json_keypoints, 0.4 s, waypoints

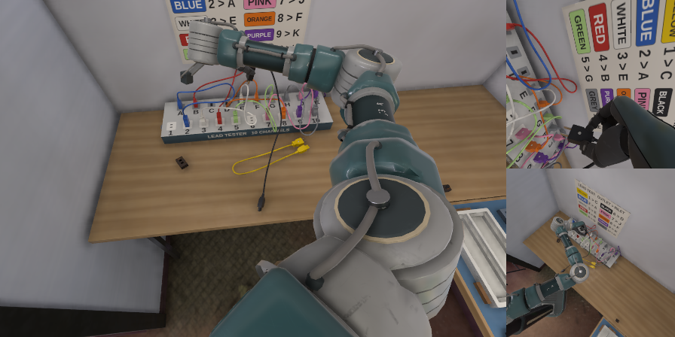R 542 -479 277, -31 -59 -74, 86 -51 5, 4, tips 16 34 124, 17 61 125, 6 45 63, -10 43 56, -22 41 51. Base. Head -45 57. Camera 103 -55 696, 38 -38 -84, -71 -71 0
{"arm": {"points": [579.7, -407.5, 366.1, 532.2, -472.7, 276.6, 552.4, -484.7, 277.7], "thumb": [15.6, 34.5, 124.2], "index": [17.0, 61.4, 125.5], "middle": [6.4, 44.7, 62.8], "ring": [-10.2, 43.4, 55.5], "little": [-21.8, 41.5, 51.0]}, "base": [0.0, 0.0, 0.000], "head": [-0.783, 1.001]}

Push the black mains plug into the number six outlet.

{"arm": {"points": [565.7, -402.5, 460.3, 526.2, -467.4, 366.9, 544.3, -475.9, 367.3], "thumb": [17.1, 52.6, 118.2], "index": [18.3, 43.2, 119.2], "middle": [6.3, 44.6, 63.2], "ring": [-10.5, 42.4, 56.1], "little": [-20.8, 39.9, 52.7]}, "base": [0.3, 0.0, 0.000]}
